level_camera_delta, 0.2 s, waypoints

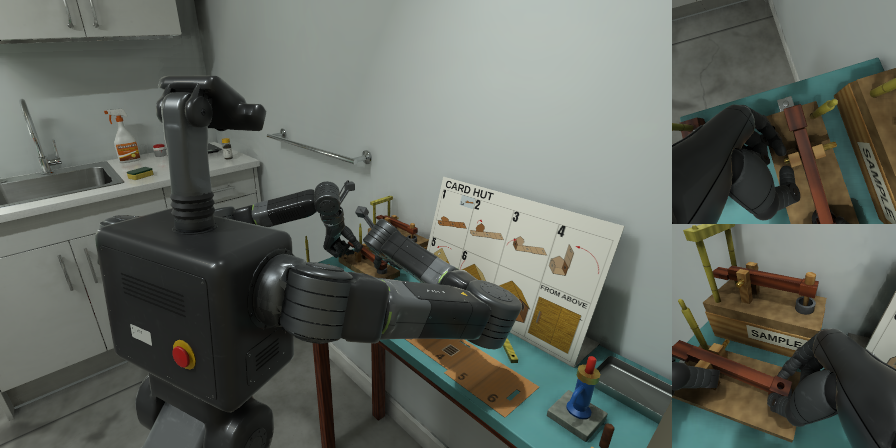R 106 577 1010, -32 84 44, 81 0 59, 7, tips 16 31 125, 16 61 125, 7 45 63, -10 43 56, -22 42 51. L 33 577 1068, 62 77 -13, 54 -55 -64, 6, tips 17 -30 107, 18 -59 108, 7 -44 64, -10 -42 57, -22 -41 52. Base. Camera 623, -2 41 91, 100 5 0

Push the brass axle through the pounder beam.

R500500500500500500493t501509498i502491497m500500500r500499500l500500500 L500500500500500500506t500503500i500494500m499500507r500500505l501502505 B500500500
